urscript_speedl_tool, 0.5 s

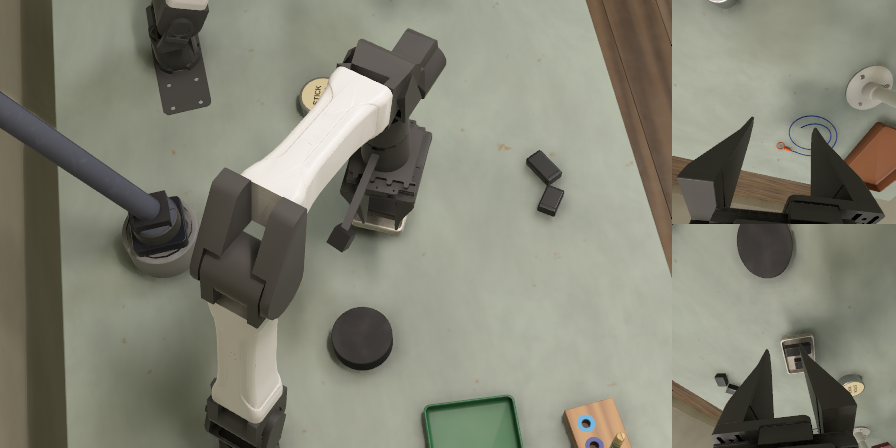R -34 1211 618, 1 100 1, -97 1 26, 38. L 5 1202 1019, -2 100 -1, -25 1 97, 75. Camera 1324, -6 89 45, 100 7 0

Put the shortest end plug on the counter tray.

halt
